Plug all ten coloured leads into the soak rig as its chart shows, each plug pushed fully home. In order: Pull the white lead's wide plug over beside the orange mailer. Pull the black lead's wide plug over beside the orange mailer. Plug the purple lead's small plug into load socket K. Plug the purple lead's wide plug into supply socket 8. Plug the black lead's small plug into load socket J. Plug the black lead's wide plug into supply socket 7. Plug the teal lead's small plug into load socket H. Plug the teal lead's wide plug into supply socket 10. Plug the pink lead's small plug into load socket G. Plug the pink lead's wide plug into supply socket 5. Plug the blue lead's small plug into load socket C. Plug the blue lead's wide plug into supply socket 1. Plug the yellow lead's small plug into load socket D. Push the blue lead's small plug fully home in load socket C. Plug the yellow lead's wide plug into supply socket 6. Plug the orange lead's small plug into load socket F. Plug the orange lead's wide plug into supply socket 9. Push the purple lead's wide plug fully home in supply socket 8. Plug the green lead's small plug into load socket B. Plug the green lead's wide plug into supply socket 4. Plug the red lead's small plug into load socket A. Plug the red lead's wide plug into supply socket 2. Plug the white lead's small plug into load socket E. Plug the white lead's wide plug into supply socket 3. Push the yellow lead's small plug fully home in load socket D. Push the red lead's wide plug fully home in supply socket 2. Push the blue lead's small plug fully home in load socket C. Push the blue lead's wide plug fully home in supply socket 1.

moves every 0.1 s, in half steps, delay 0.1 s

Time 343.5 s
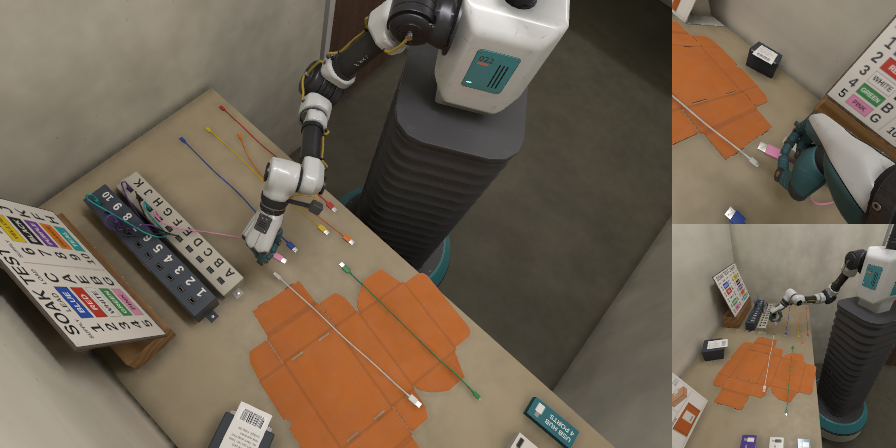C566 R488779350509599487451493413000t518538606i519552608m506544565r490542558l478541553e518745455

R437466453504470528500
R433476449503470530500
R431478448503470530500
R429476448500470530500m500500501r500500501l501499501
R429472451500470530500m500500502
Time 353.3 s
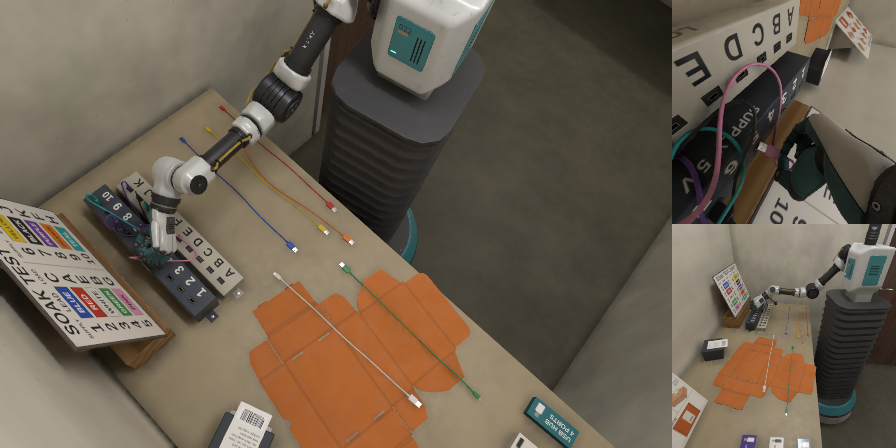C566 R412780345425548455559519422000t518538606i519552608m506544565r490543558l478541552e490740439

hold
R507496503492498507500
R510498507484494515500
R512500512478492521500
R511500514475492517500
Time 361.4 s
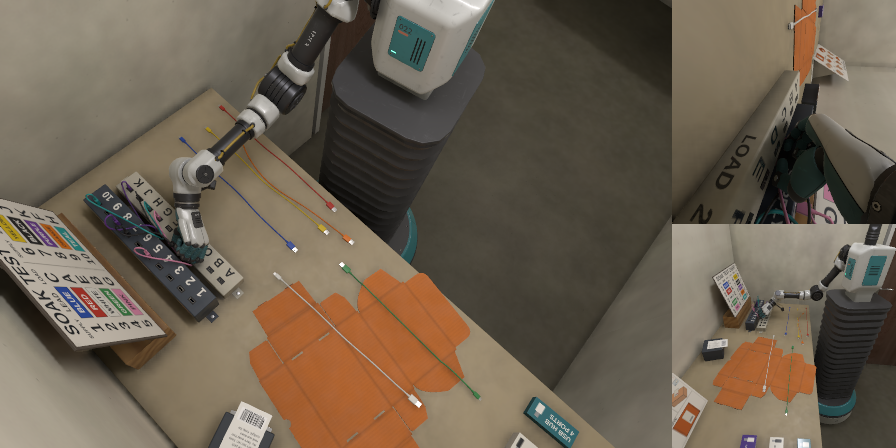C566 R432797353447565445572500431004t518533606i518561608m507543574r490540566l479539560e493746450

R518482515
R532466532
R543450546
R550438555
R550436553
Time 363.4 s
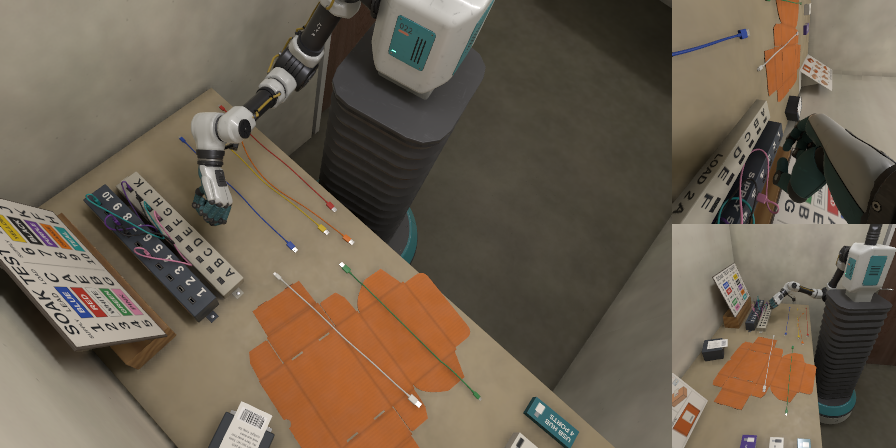C566 R447773370447565445572501431003t518534606i518561608m507543574r490540566l478539560e500752474

hold
hold
hold
B500501504
B499503515
B498506532
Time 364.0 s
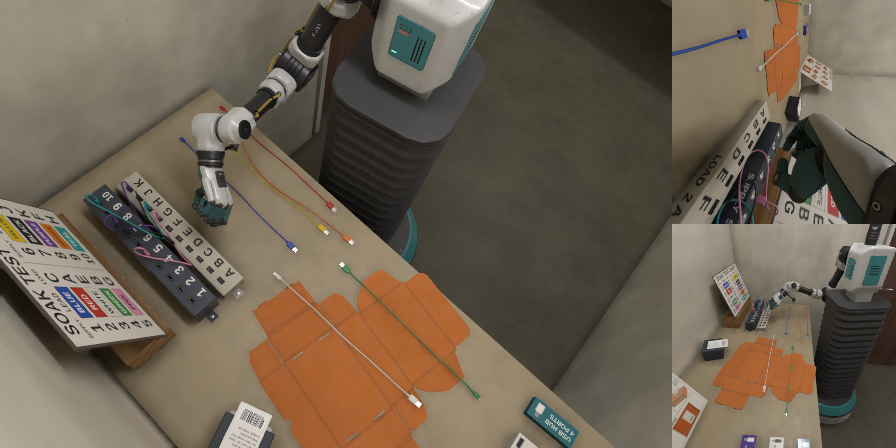C566 R448774368448565445573500432003t518534606i518561608m507543574r490540566l478539560e500752473

B496509549
B496512561
B495514569
B495514573
B494513572
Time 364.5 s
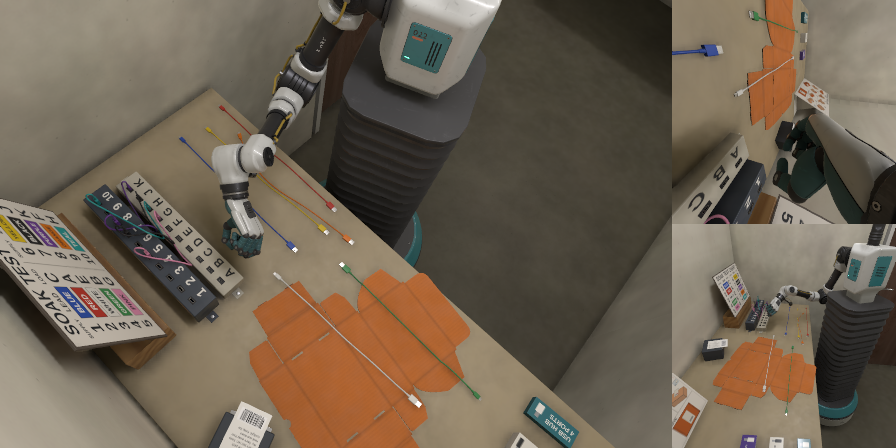C566 R472774346459565436585501447003t518534606i518561608m507543574r490540566l478539560e503752460

B495512565
B496510554
B498507539
B499504521
hold
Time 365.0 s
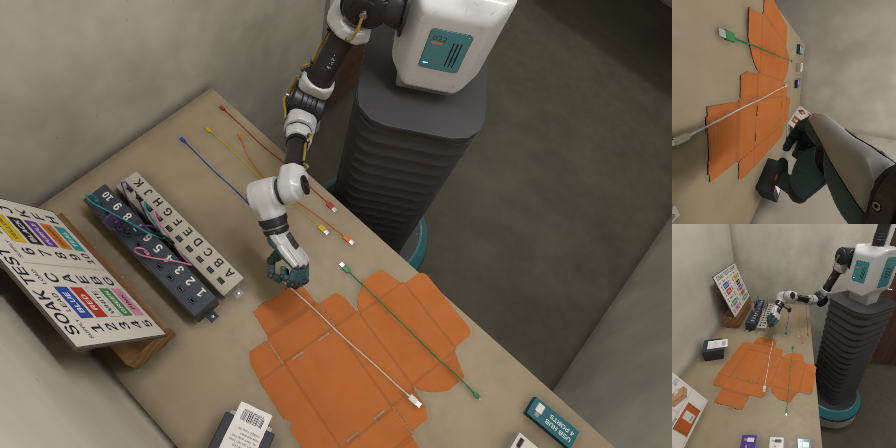C566 R499773328472565429593501464003t518534606i518561608m507543574r490540566l478539560e507752445

hold
hold
hold
hold
hold
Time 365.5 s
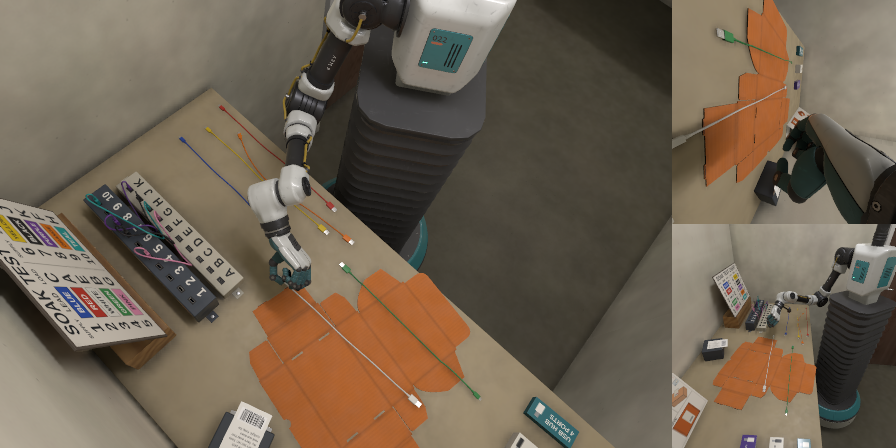C566 R499774328473565429593500464003t518534606i518561608m507543574r490540566l478539560e508752445

hold
hold
R487512521508496506500
R473528541515490513500
R457542562523484519500
R449544572526482519500
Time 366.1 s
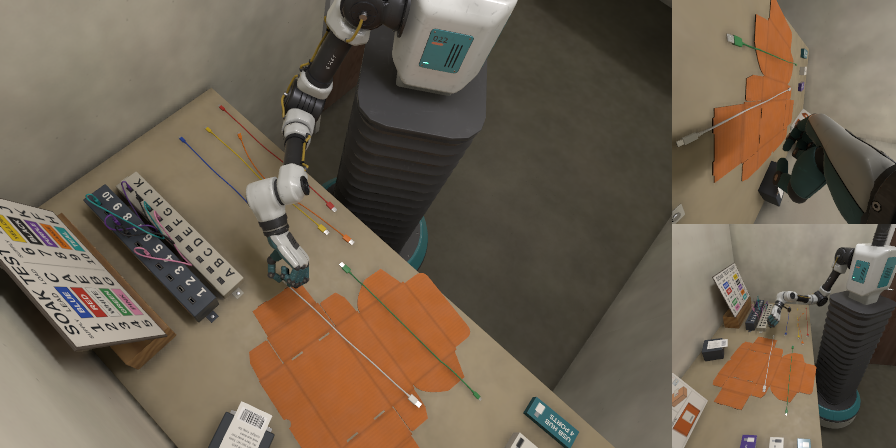C566 R497776331472567431594505467003t518534606i518561608m507543574r490540566l478539560e505751446

R443542580530482521500
R443540586532480520500
R443536586532480520500
R442534590532480517500
R440532591532480517500
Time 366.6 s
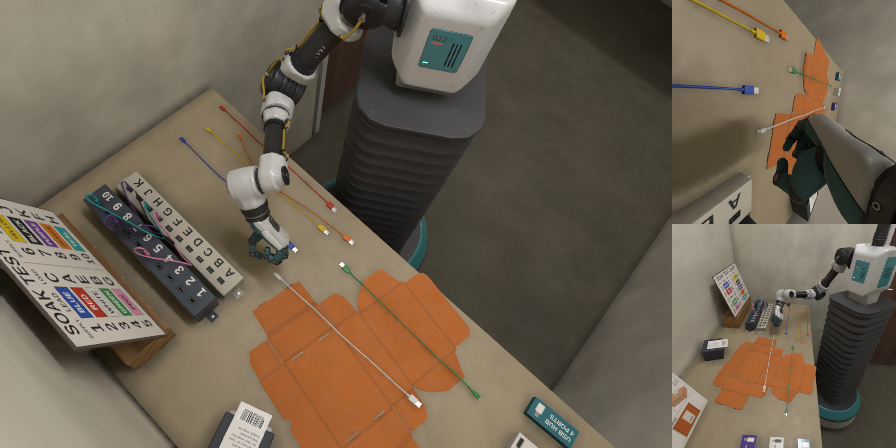C566 R484787350470577443595526485003t518534606i518561608m507543574r490540566l478539560e492745455

R439528593532480514500
R440524594531480512500
R439518595532480511500
R440514597531480510500
R439508595531480510500
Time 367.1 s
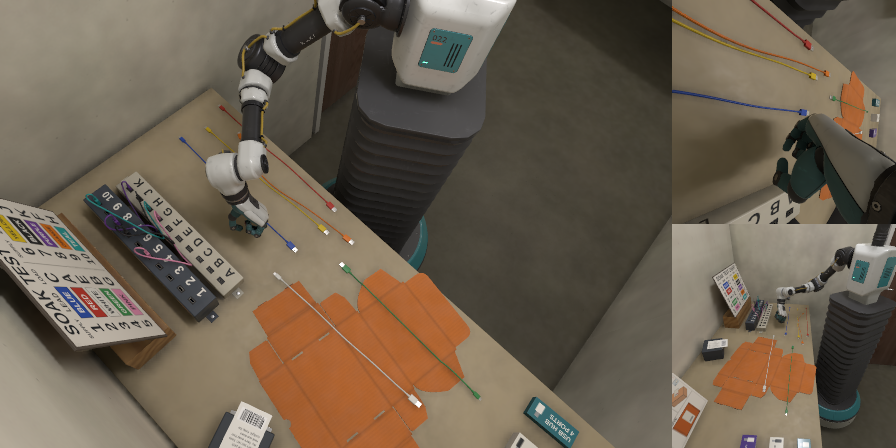C566 R469794373469586458592538509003t518534606i518561608m507543574r490540566l478539560e478734464

R438504598531480507500
R437498597531480507500
R439494595531480507500
R436490595532480505500
R433486592534480504500
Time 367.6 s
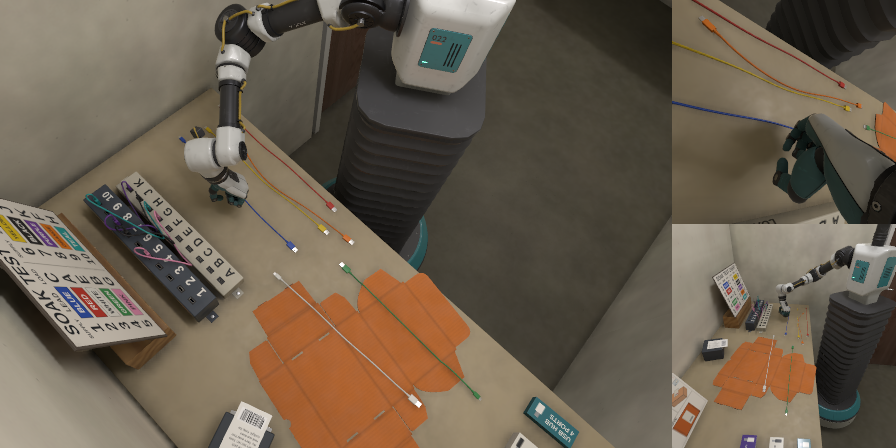C566 R454796396469592475586538533003t518534606i518561608m507543574r490540566l478539560e467718470

R432482591534478504500
R429480588532478503500
R427480589532480503500
R427482589534482501500
R433486592534482498500
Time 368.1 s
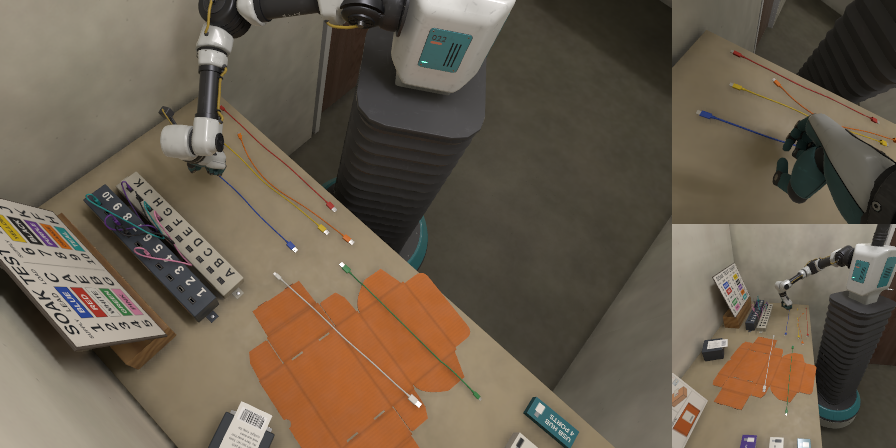C566 R438793418469595494578529556003t518534606i518561608m507543574r490540566l478539560e460705470

R439488595536484494500
R446490597536486491500
R456506588531490490500
R468524574526492492500
R489544543517496495500
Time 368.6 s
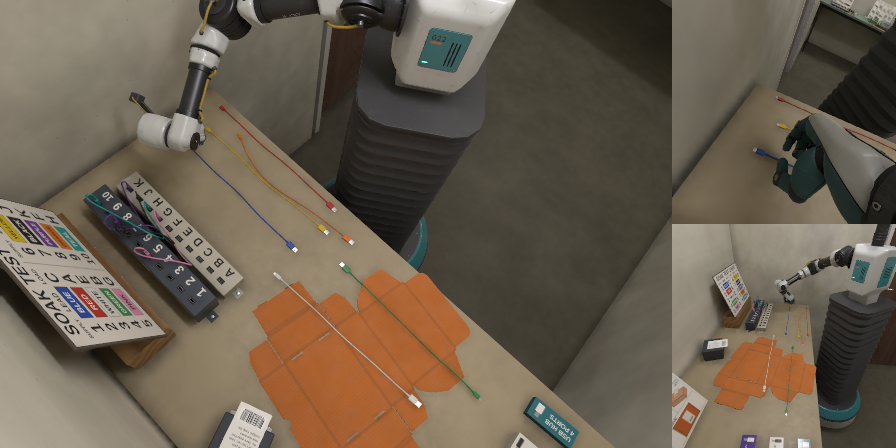C566 R423791441474595516571508570003t518534606i518561608m507543574r490540566l478539560e461708470

R505550517509498497500
R510538499504498499500
hold
R504502496
hold
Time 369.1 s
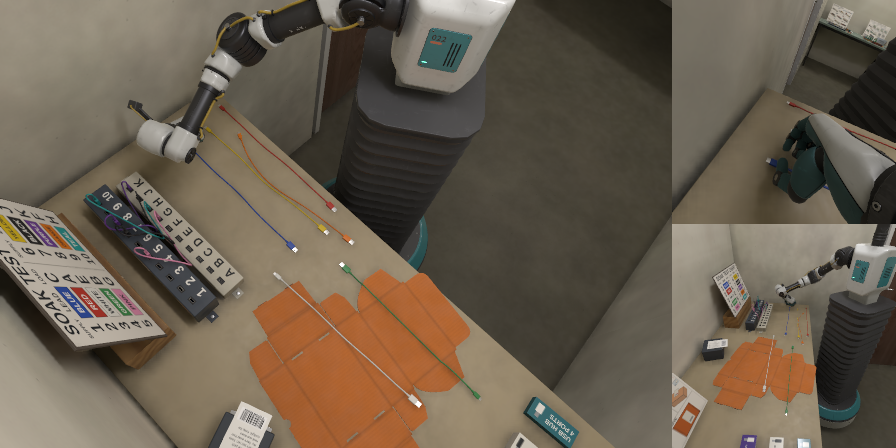C566 R422800446477595523569499572003t518534606i518561608m507543574r490540566l478539560e469723466

hold
hold
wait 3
R504494499
hold
hold
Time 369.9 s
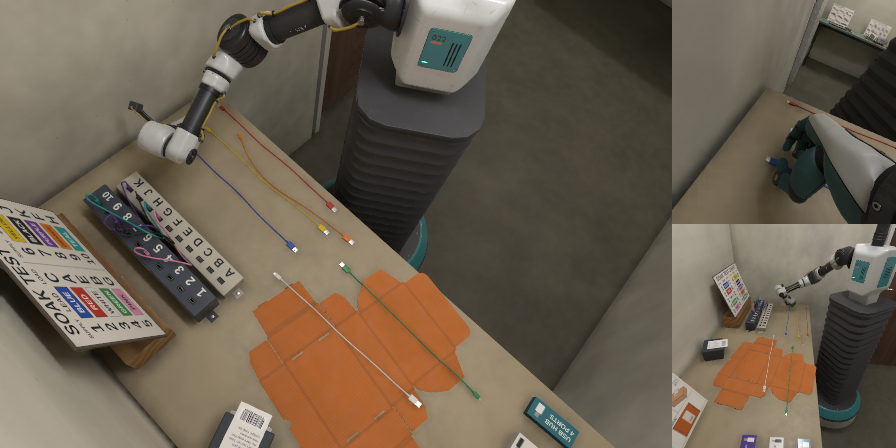C566 R422800446477595523569500572003t518534606i518561608m507543574r490540566l478539560e469723465

R503496500
hold
R503498500
R503504494500502500500
R505512490
R506518486500502500500
R506518486500502500500
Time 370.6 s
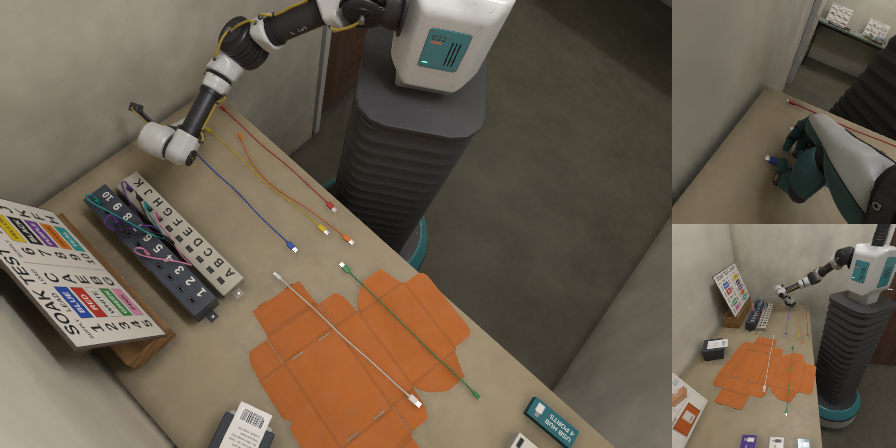C566 R422802445477595523570500572003t518534606i518561608m507543574r490540566l478539560e470725464

R505518490
R504516496
R504512499
R504510499
R503508500
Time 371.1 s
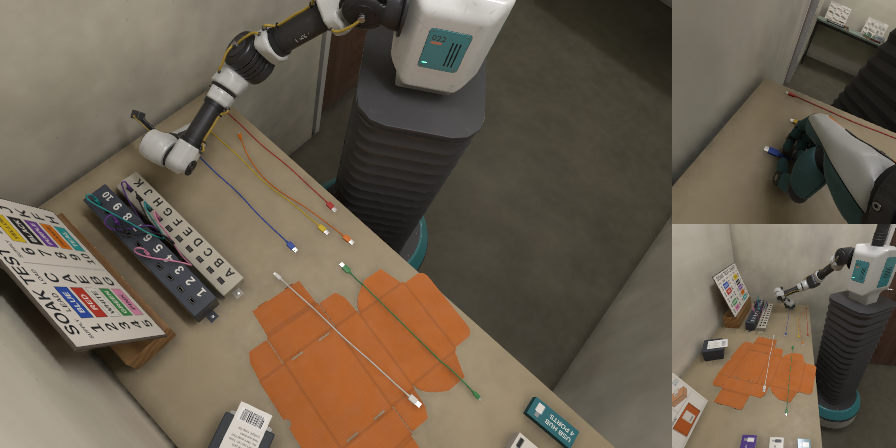C566 R423806444478595523570500571003t518534606i518561608m507543574r490540566l478539560e473730458

R503506500
R503506500
hold
Rt500504501i500495501
hold
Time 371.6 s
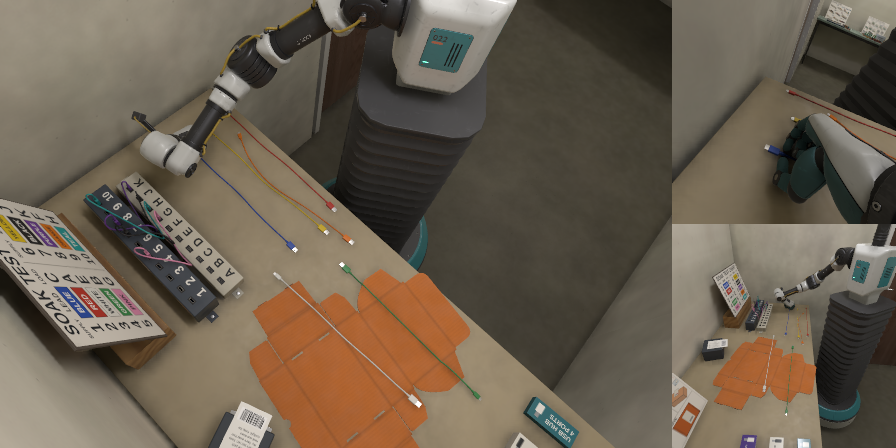C566 R422807444477595523570500571003t518534606i518561607m507543574r490540566l478539560e474731456

hold
Ri500496501
Ri500496500
Rt499501500i500496500
Rt499502500i500497500
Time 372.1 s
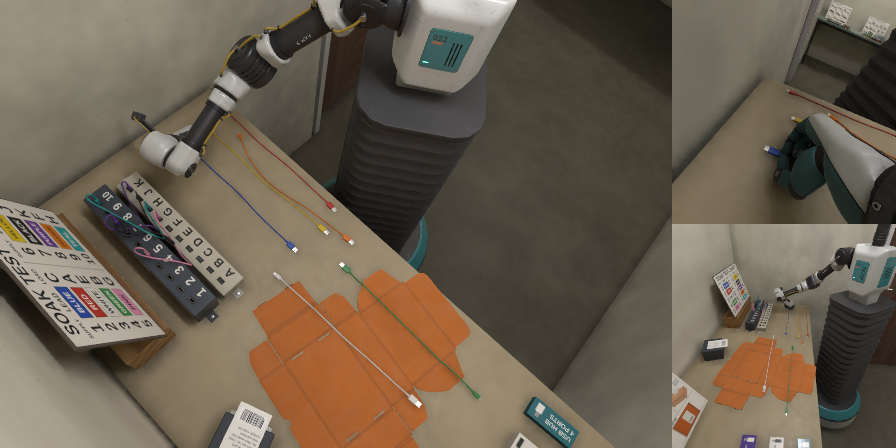C566 R422807443477595523570500571000t518538606i519554607m507543574r490540566l478539560e474731456

Rt499499500i500499500r500500499
Rt500502499i501497499m500500498r500500498l501500498
Rt500503498i501495498m500500497r500500497
R506500500t500504498m500500497r500500497l501500497
R504492502t500505498i501495498m500500497r500500497
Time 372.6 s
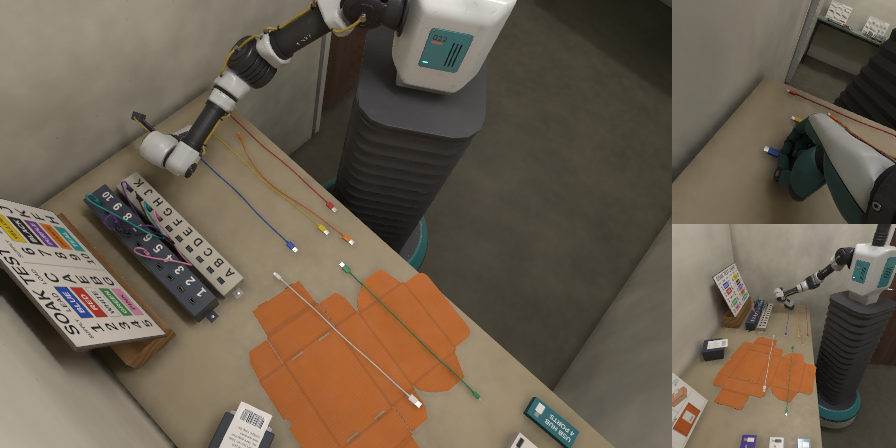C566 R422808443477595523570500571000t519538605i519553607m507543573r490540565l479539558e474731456

R504486502m500500497r500500497l500500497
R504476502
R504466499t500504498i500496498m500500497r500500497l500500498
R503458500t499502499i499497499m500500497l500501498
R503450500r499501498
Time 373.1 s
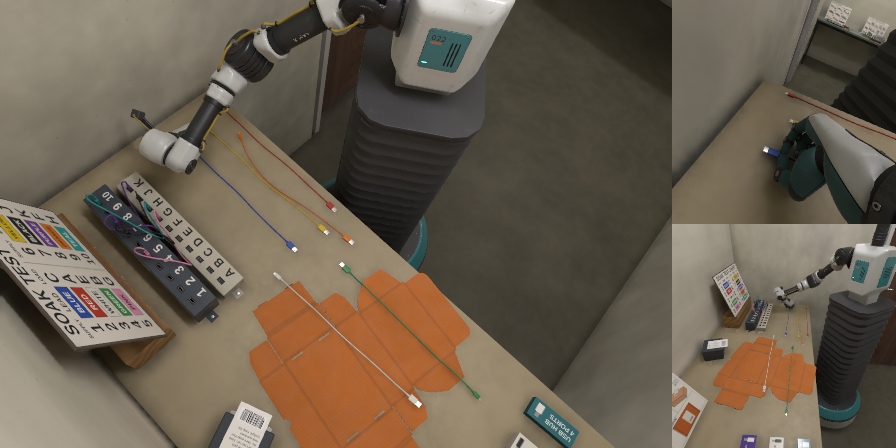C566 R422805444477595523570500571000t518538606i520552608m507543569r491540561l479539555e472728460

R501442501m500501499
R503444500t500503499i501497498
R503454500t500504499i501496498r500501500
R503470500t500503499i501497498
hold
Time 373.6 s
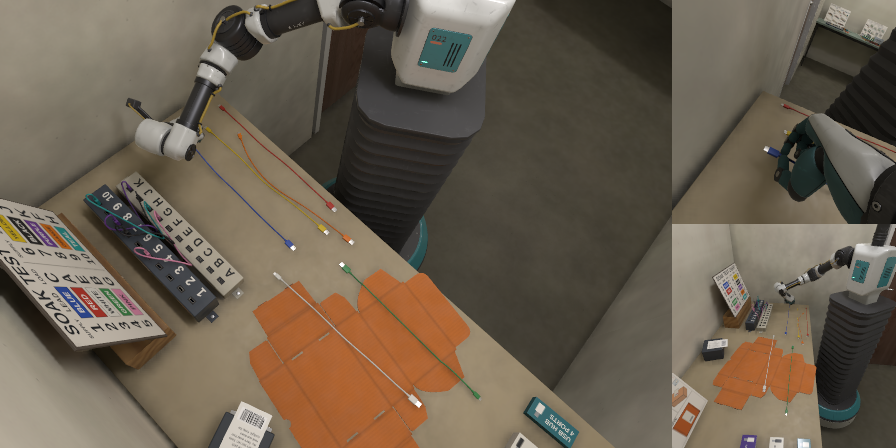C566 R422794444477595523570500571000t518538606i519552608m507544566r490541559l479540553e466718467

hold
Rl500500501
hold
hold
R508498473491506505500
R513502444483510511500
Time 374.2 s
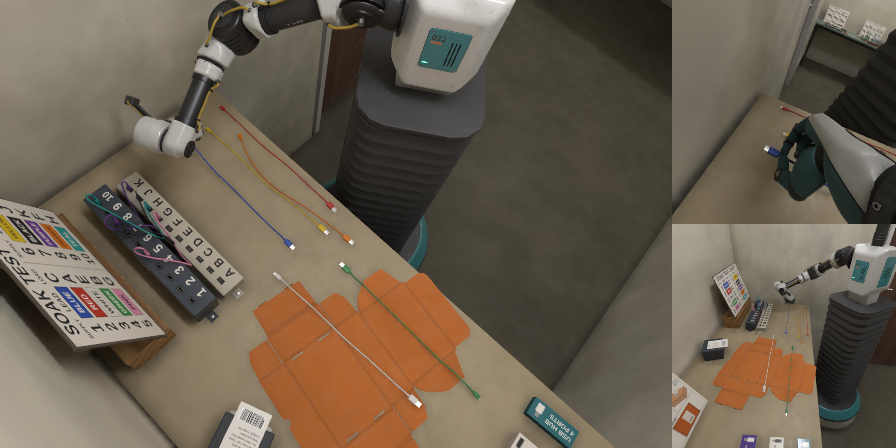C566 R422792444477595523570500571000t518538606i520552608m507544566r490542559l478540554e465716468

R519502417474514516500
R522502409471516516500
R525498403468518513500
R526496402467520512500
R529492399467522509500
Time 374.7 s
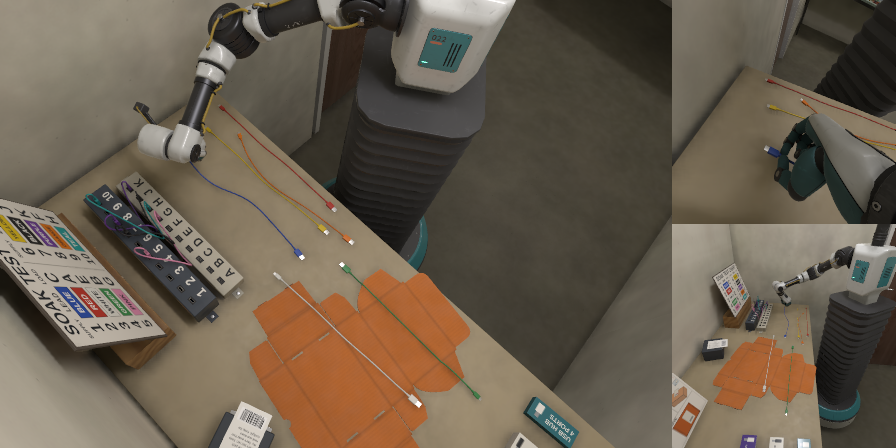C566 R426793426469595508577520561000t518538606i520552608m507544566r490542559l478540554e465716466

R530486401466522507500t500504498i500496498l501500500
R533480401467522506500t500503498i500497498l501500499
R535476402467522503500
R537474402467524500500t500504498i501496498
R539468404469524499500t500503499
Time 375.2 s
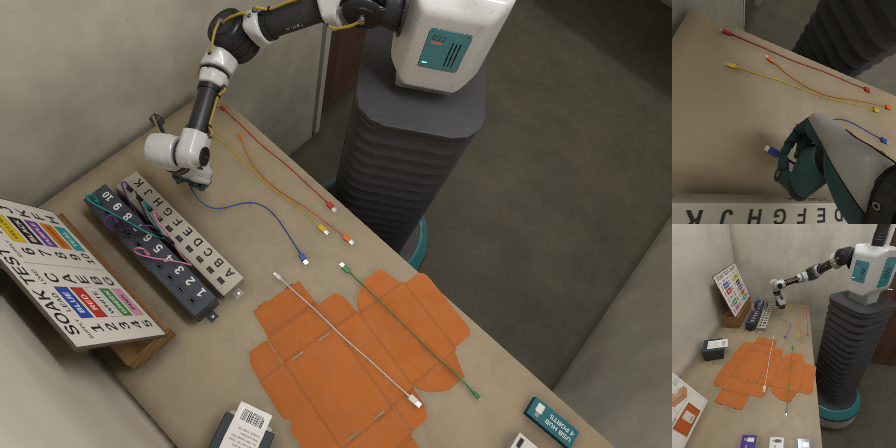C566 R432791402463592490584538539000t518538606i519552608m507544566r490542559l479540553e465717462

R540464405469524496500t501504499m500500499
R543460408468522495500t500503499r500500499
R541460415472522493500t500504498
R539458425473520492500
R535462438478516491500
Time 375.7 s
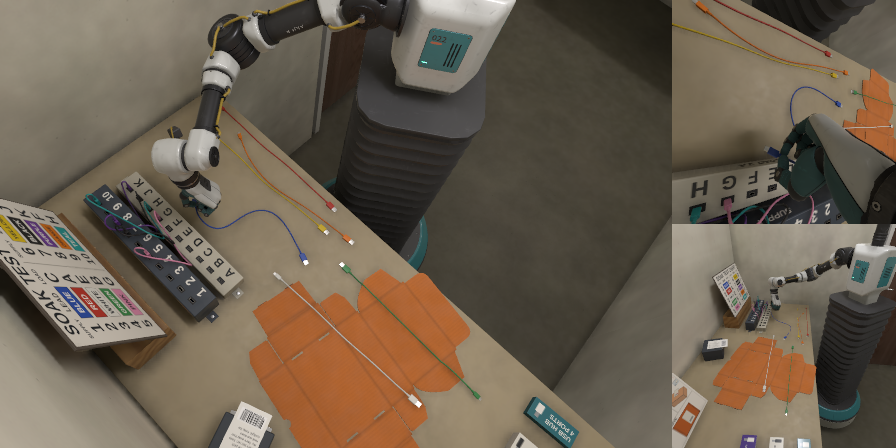C566 R441783380462589475590542512000t518538607i519552608m507544566r490542558l479540553e465718459

R529466449482514492500
R518478470489508497500
Rm500500501r500500501
R504496499l500500501
hold
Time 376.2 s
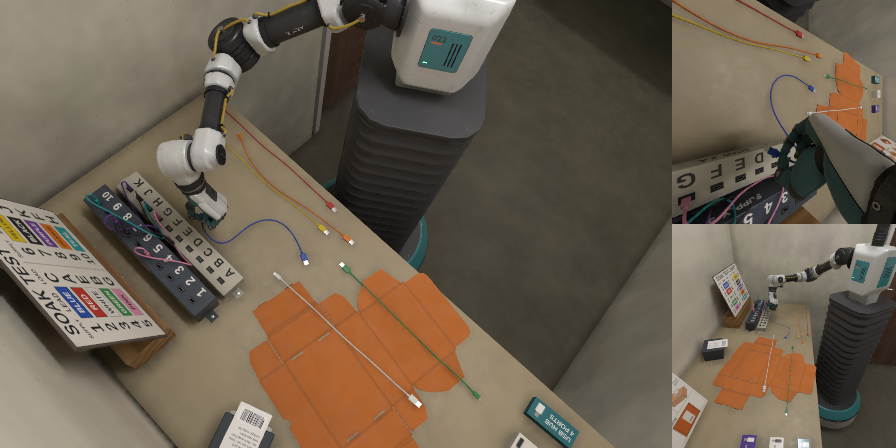C566 R446777369463587467592538499000t518538606i519552608m507544566r490542558l479540553e465719457

hold
hold
R504498496 B500500498
R506498492500498500500 B501500496
R509496489 B501500494
R512496486500496500500 B502501492
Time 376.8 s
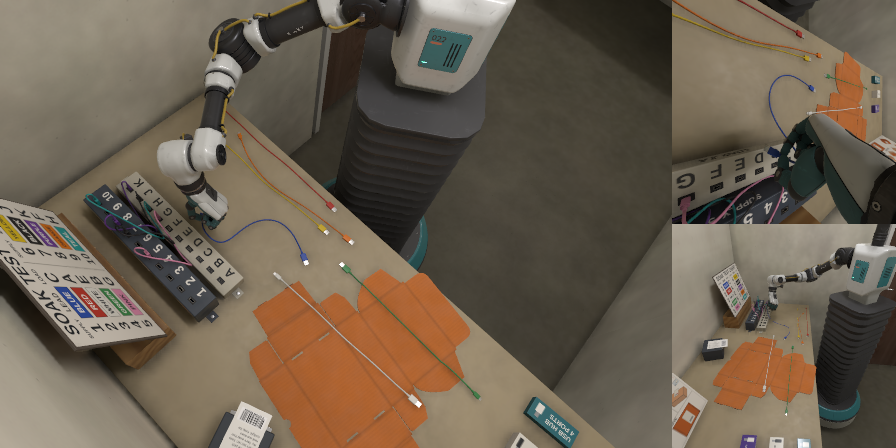C566 R447777369464587467592538498000t518538606i519552608m507544566r490542559l478540554e466720457

R515498483500496500500 B502501489
R517498481500494500500 B502501487
R519496476500494500500 B502501485
R520496475500492500500 B503501483
R522496472500492500500 B504501482
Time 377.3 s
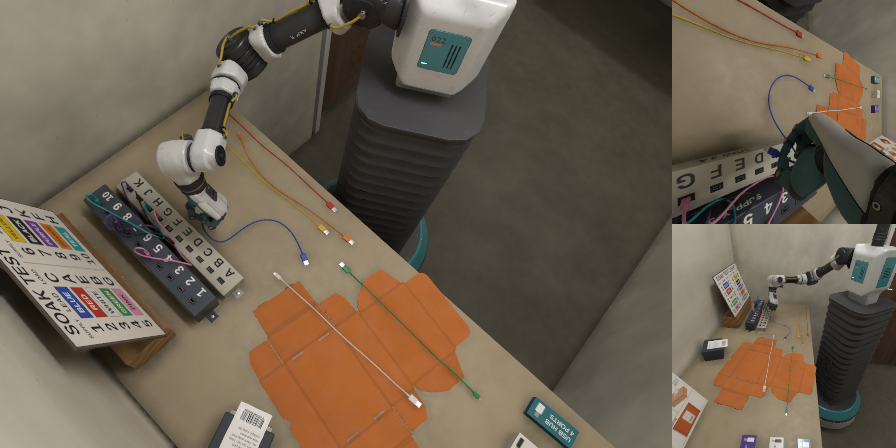C566 R446777369464587467593538498000t518538606i519552608m507544566r490542559l478540554e470725456

R525498468500492500500 B504501481
R527498465500492500500 B504501479
R528498463500490500500 B504501478
R529496464500490500500 B504502477
R530496462502490501500 B504502476
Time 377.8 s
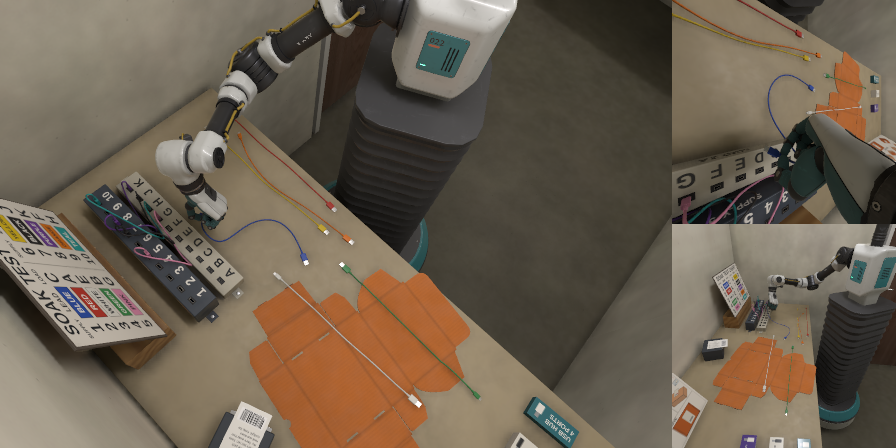C566 R446777369464587467593538498000t518538606i519552608m507544566r490542559l478540554e476732452

R532496461500490503500 B504502475
R532496459499488502500 B505501475
R530498460500488500500 B505501474
R531496458500488500500 B505502474
R532498459500490500500 B504502475
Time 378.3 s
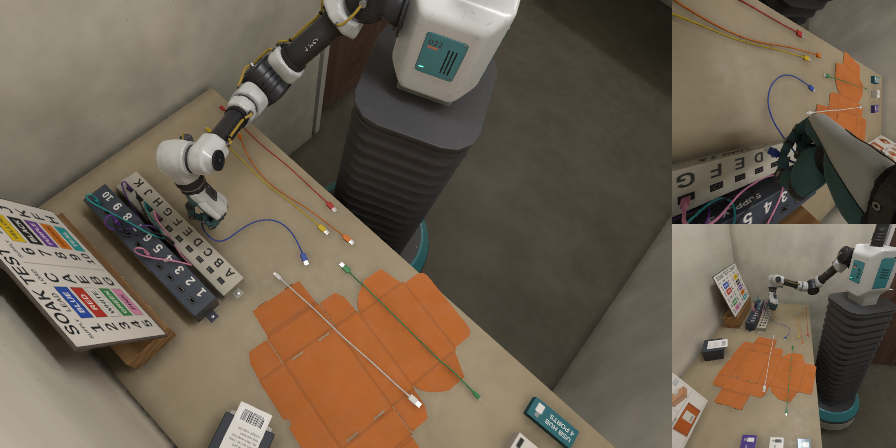C566 R446777369464587467593538498000t518538606i519552608m507544566r490542559l478540554e484737447

R534496460500490500500 B505502475
R531496463500490500500 B505501476
R528496463500490500500 B504501476
R527498463500490500500 B504501477
R526496467499490502500 B504502478
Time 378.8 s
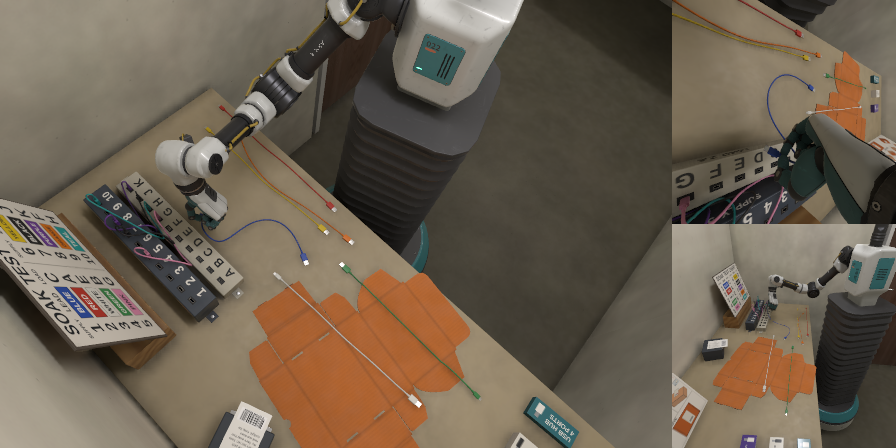C566 R446777369464587467593538498000t518538606i519552608m507544566r490542559l478540554e490739442

R528496467500490500500 B504502479
R526494469502492501500 B503501481
R524494472500492500500 B503501483
R521498477500492500500 B503501484
R518498482 B503501486
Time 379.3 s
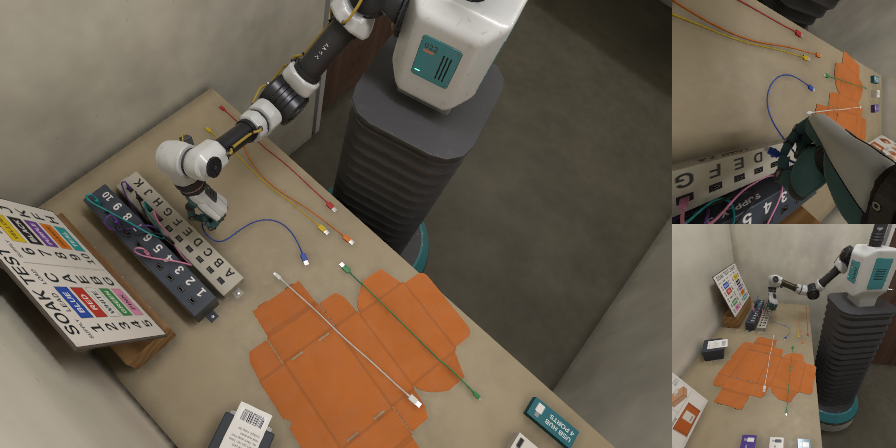C566 R447777369464587467593538498000t518538606i519552608m507544566r490542559l478540554e494740437

R518496482500496500500 B502501488
R514496484499496502500 B502501490
R512496488499496502500 B501500492
R510496491 B501500495
R504496495500498500500 B501500497
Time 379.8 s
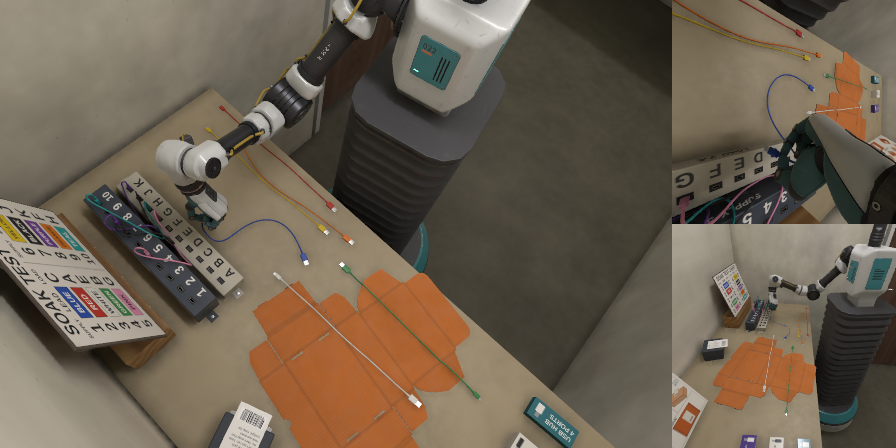C566 R447777369464587467592538498000t518538606i519552608m507544566r490542559l478540554e497740435

hold
hold
hold
hold
R505506489489510504500
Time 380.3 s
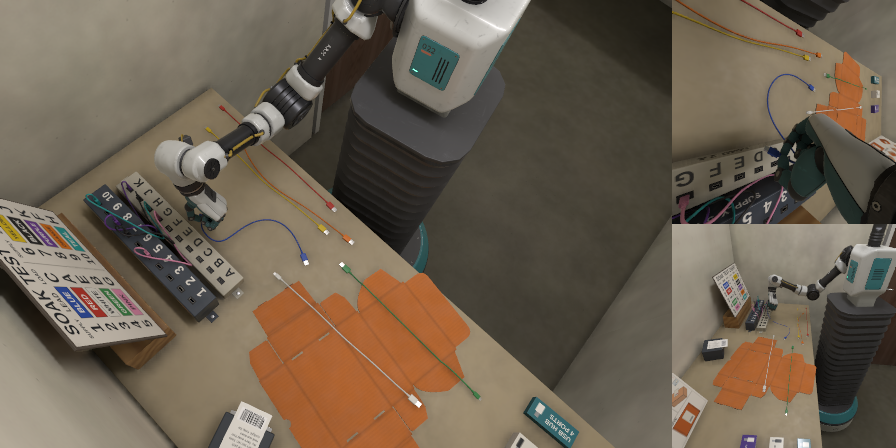C566 R446777369464587467593538499000t518538606i519552608m507544566r490542559l478540554e497740434

R505516474477518507500
R505522467470524509500
R505516467466524507500
R506512470467526505500t500505498m500500499r500500499l500500499
R507506473465524505500i501495497m500500498r500501498l500501498
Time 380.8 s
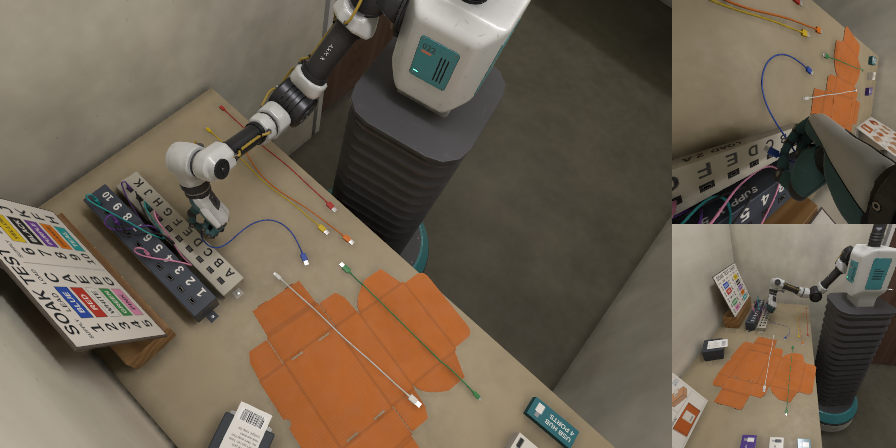C566 R446781363455579459589540481000t518538606i519552608m507544566r490542559l478540554e500744439

R509502475466524503500t501506497i501494496
R507498479464524502500t501507497i501493496m500501498r500501498
R506494481464524502500t501507496l500501499
R505492483464522502500
R504490482465522500500m500500499
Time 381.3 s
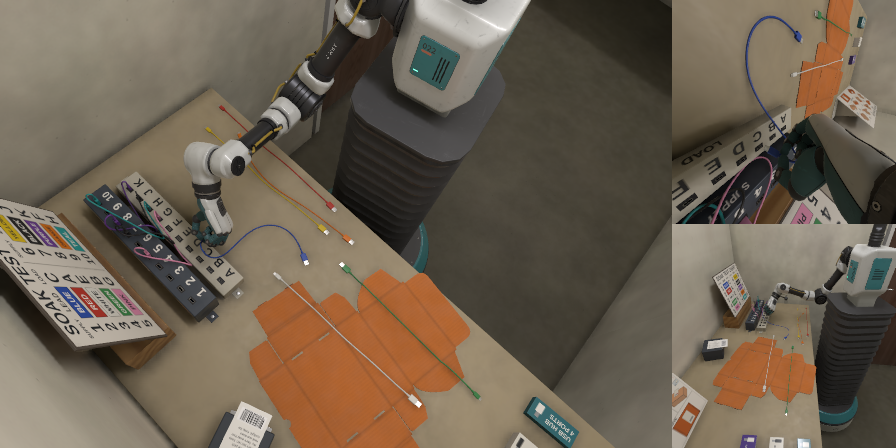C566 R447781357445566449582533453000t518538607i519552609m507545564r490543557l478542552e506748448

R498494480468520499500r499501499
R487512475477516499500
R478530471485508500500t500506497i501494496
R480540476t500504498i500496497
R487538484i501495497m500500501r500499501l501499500
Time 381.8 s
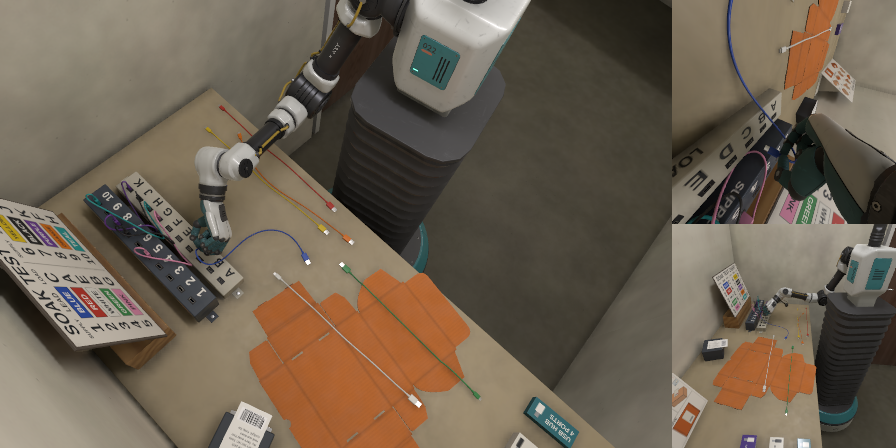C566 R444783352437555444574520436000t518538607i519552609m507545563r489543556l478542551e509750450

R496524494t500506497
R501508498t501503498i501496497l501499501
Rm500499502r500500501
Rr500500502l501499502
Rt500504498m500499502
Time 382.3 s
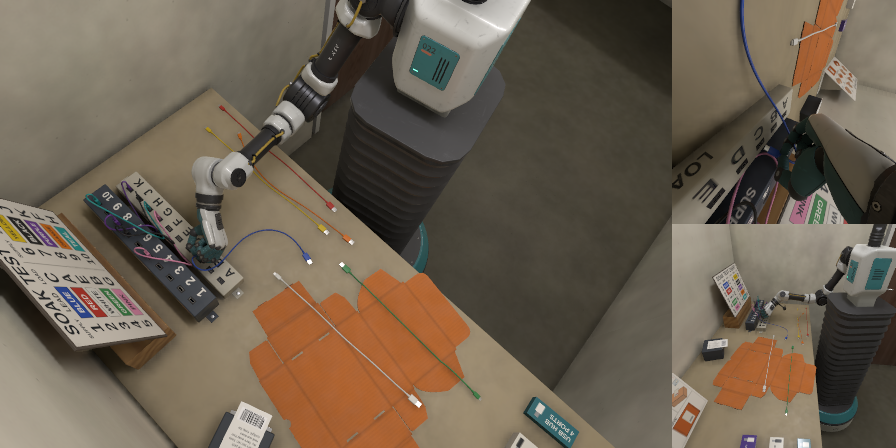C566 R442788349437554444574519436000t518538607i519552608m507545564r490542557l478541552e508750448

hold
hold
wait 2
R504498502
R503498503
hold
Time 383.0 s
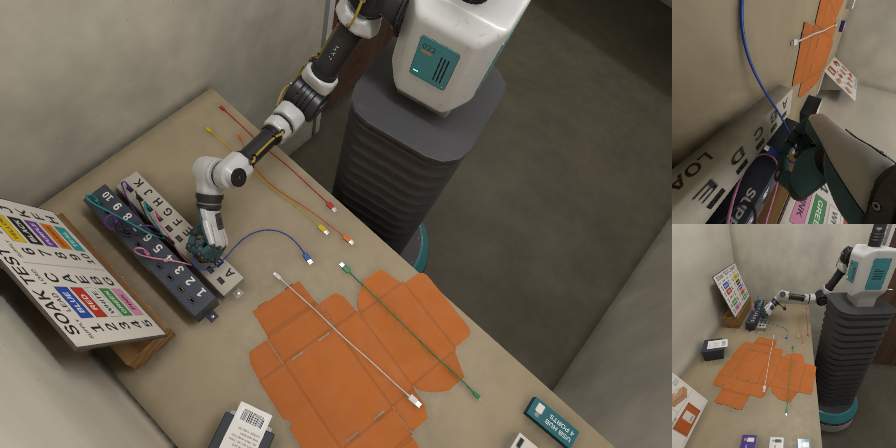C566 R442788350437554444574519436000t518538606i519552608m507544566r490542559l479540553e508750448

hold
hold
R502500496501510507500
R501504492503518514500
R504506491504524517500m500500501r500499500
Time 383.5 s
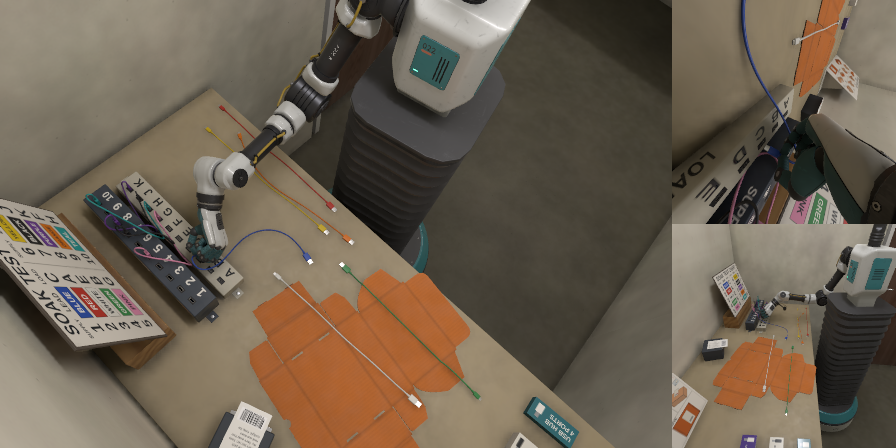C566 R442789350434553446572521434000t518538606i519552608m507544566r490542559l479540553e509750448

R504506491504524517500i501495498
R503504493502516512500i500496498m500501500r500500499
R501504494
R498502495
R501502494r500500501
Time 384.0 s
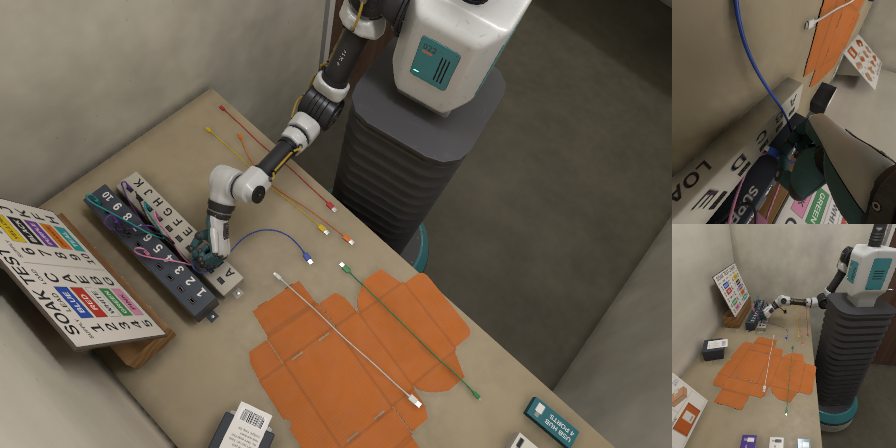C566 R442790348424547456561528426000t517538607i519552608m507545566r490542558l479540553e518752443

R503500493
R505500493498500499500m500499501
hold
hold
hold
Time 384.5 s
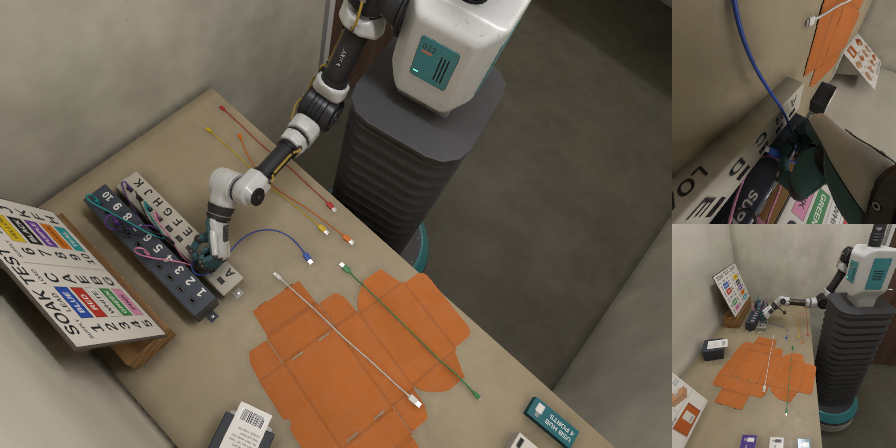C566 R442791347424547455561527425000t517538607i519552609m507544567r490542559l479540554e517752442

R505496504493498506500
R508496506484496513500
R509496508482496512500
R508496508486496507500
R504498506489492495500i501496497
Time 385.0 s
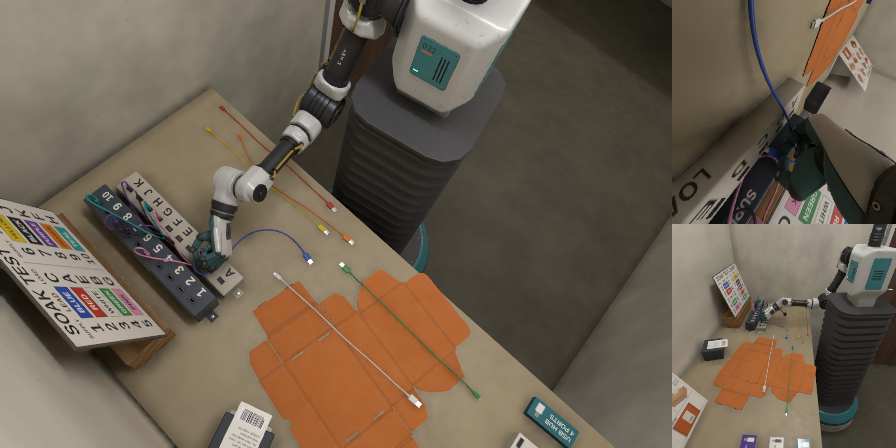C566 R443790348422538450561524424000t517538607i519552609m507544567r490542559l479540554e519753445

R501500507488490488500
R498500510486492481500
R499500513483494479500i501495497m500501499r500500499
R501502513476494479500t501506497m500501498l500501499
R501504518471492481500i501494496r500501498
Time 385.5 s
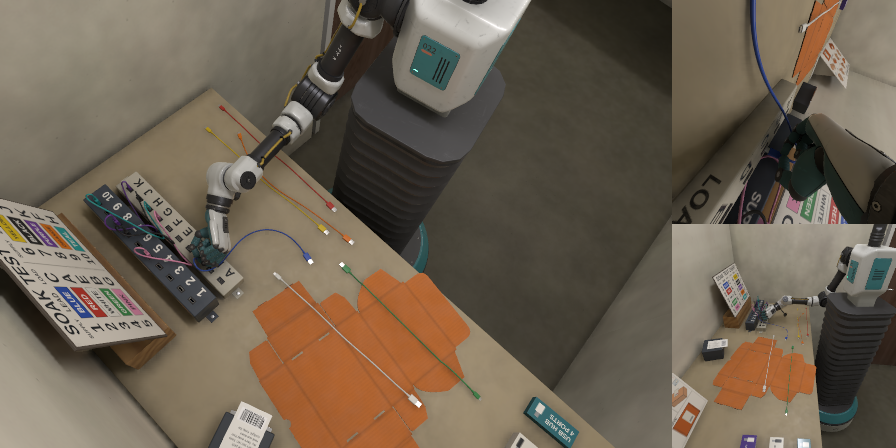C566 R442790349430540441567509426000t516538606i519552609m507544566r490542559l479540554e513752451

R500502515475494487500t502507497i501493496m500500498r500501498l500501498
R500502511m500500498r500501498
hold
Rt502507496i502493495
Rr500500499
